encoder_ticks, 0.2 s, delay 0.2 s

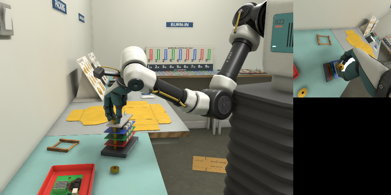R joints 31 -8 88 -47 -107 68, 501 -280 932, 0 0 -100, 13 -99 0, 24, tips 13 27 124, 24 66 125, 6 66 125, -10 43 56, -22 41 51. Torso joints 364. Base. Camera 757 500 1190, -42 -88 -22, -90 43 0
2397,1955,3044,1518,834,2823,24,13,27,124,24,66,125,6,66,125,-10,43,56,-22,41,51,364,0,0,2048

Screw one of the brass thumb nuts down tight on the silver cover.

2287,2040,3273,1827,972,2332,35,14,22,124,24,71,125,6,72,125,-10,41,62,-21,39,57,364,0,0,2048
